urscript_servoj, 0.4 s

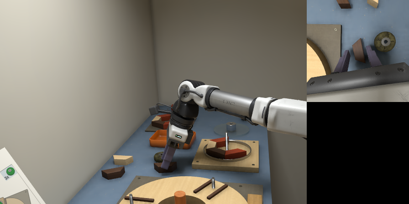R joints -93 92 85 104 104 77 -48, 694 372 35, 34 23 -91, 57 -82 0, 44. Torso joints 573. Camera 163 1063 467, 60 -75 -27, -79 -60 -9
servoj([-1.6147, 1.6124, 1.4878, 1.8212, 1.8184, 1.3482, -0.8389])
rq_move(153)
set_torso([0.573])

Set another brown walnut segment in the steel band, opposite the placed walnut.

servoj([-1.6155, 1.5999, 1.5037, 1.8239, 1.8359, 1.3366, -0.8428])
rq_move(218)
